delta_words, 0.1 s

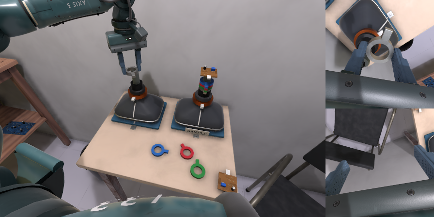R 435 65 133, 0 100 0, -92 0 39, 110. L -108 263 470, -1 100 -1, -90 -1 -44, 42. Base. Head 23 44. Camera 538, 0 69 72, 100 0 0

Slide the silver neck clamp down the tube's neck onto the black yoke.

R right 0 L left 1 up 10 away 37 cw 17 close 10
